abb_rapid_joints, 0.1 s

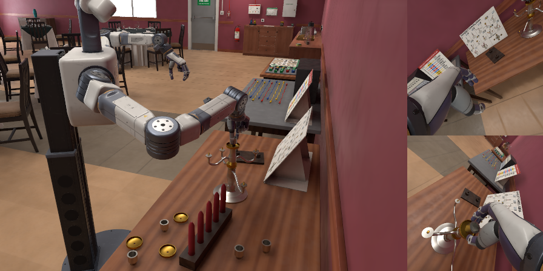R joints 66 53 -62 95 92 -66 -26, 572 -209 264, 0 -1 -100, 47 88 -1, 35, tips 15 22 125, 24 72 126, 6 72 125, -10 40 66, -21 39 60. L joints 39 105 -32 120 106 -54 -4, 429 400 373, 0 0 -100, -91 42 0, 55, tips 15 -12 125, 24 -82 125, 6 -82 126, -10 -40 66, -21 -39 59. Torso joints 720. Base. Camera 223 -1291 769, 19 90 -40, 98 -20 2
T_ROB_R: MoveAbsJ [66.4,52.9,-62.2,95.3,92.0,-66.1,-26.4], vmax, fine, tool0;
T_ROB_R: g_MoveTo 35.5;
T_ROB_R: Set_thumb [14.7,21.6,124.6];
T_ROB_R: Set_index [23.8,72.0,125.8];
T_ROB_R: Set_middle [6.3,72.0,125.4];
T_ROB_R: Set_ring [-9.7,40.2,66.1];
T_ROB_R: Set_little [-21.4,39.0,59.6];
T_ROB_L: MoveAbsJ [38.5,104.6,-32.0,119.9,106.1,-53.8,-4.4], vmax, fine, tool0;
T_ROB_L: g_MoveTo 55.3;
T_ROB_L: Set_thumb [14.7,-12.1,124.7];
T_ROB_L: Set_index [24.1,-82.2,125.4];
T_ROB_L: Set_middle [6.4,-82.4,125.6];
T_ROB_L: Set_ring [-10.2,-40.4,66.0];
T_ROB_L: Set_little [-21.2,-39.4,59.2];
Set_torso [719.8];
Set_base [0.0,0.0,0.0];

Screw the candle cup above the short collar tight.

T_ROB_R: MoveAbsJ [68.2,45.7,-60.8,82.0,104.2,-80.7,-58.3], vmax, fine, tool0;
T_ROB_R: g_MoveTo 35.2;
T_ROB_R: Set_thumb [14.7,21.8,124.5];
T_ROB_R: Set_index [23.8,72.6,125.8];
T_ROB_R: Set_middle [6.3,72.1,125.3];
T_ROB_R: Set_ring [-9.8,40.4,65.6];
T_ROB_R: Set_little [-21.2,39.0,59.8];
T_ROB_L: MoveAbsJ [38.5,104.5,-32.0,119.8,106.2,-53.8,-4.6], vmax, fine, tool0;
T_ROB_L: Set_thumb [14.6,-12.1,124.8];
T_ROB_L: Set_ring [-10.3,-40.3,66.0];
T_ROB_L: Set_little [-21.6,-39.4,58.5];
